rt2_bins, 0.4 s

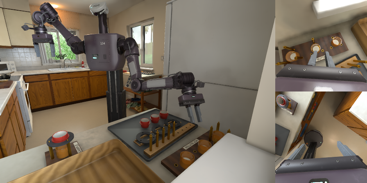R 374 -238 460, 0 0 -100, 0 -100 0, 110. L 437 661 158, 48 26 -84, 47 -88 0, 27. Base. Camera 1059 557 452, -93 -27 -26, -27 96 -1

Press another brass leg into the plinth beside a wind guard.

0 128 128 128 128 128 128 0 102 87 132 123 137 185 193 128 128 128
